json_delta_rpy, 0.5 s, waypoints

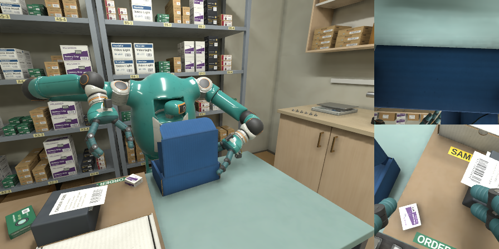R 474 -278 167, 56 17 -81, 41 -91 9, 82, tips 0 -54 146, 12 45 147, -12 46 147. L 468 56 38, 0 -87 -50, 100 -1 0, 126, tips 0 75 145, 12 -75 146, -12 -77 145. Base. Camera 1022 -242 392, -89 33 -30, 36 93 -3

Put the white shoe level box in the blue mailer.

{"right": {"position": {"x": -29.6, "y": 44.5, "z": -68.6}, "rotation": {"roll": -2.6, "pitch": 4.0, "yaw": 11.1}, "grip": 0.55, "thumb": {"thumb_x": 0.0, "thumb_y": 8.2, "thumb_z": 0.1}, "index": {"index_x": 0.0, "index_y": -8.1, "index_z": 0.0}, "middle": {"middle_x": 0.0, "middle_y": -7.1, "middle_z": 0.0}}, "left": {"position": {"x": 0.1, "y": -0.3, "z": -0.2}, "rotation": {"roll": 0.0, "pitch": -0.1, "yaw": 0.0}, "grip": 0.95, "thumb": {"thumb_x": 0.0, "thumb_y": -13.9, "thumb_z": 4.7}, "index": {"index_x": 0.0, "index_y": 12.7, "index_z": 4.2}, "middle": {"middle_x": 0.0, "middle_y": 11.6, "middle_z": 4.5}}, "base": {"forward": 0.0, "left": 0.2, "turn_left": 0.0}}
